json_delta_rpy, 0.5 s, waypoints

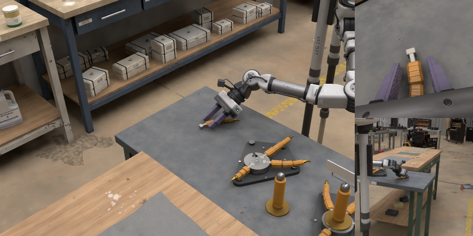R 767 -333 879, 67 -45 -59, -56 -83 0, 42. Base. Camera 1933 375 1875, -66 -48 -58, -56 83 -6

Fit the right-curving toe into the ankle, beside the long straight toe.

{"arm": {"position": {"x": 1.0, "y": 0.1, "z": 0.0}, "grip": 0.00}, "base": {"forward": 0.1, "left": 0.3, "turn_left": 0.0}}
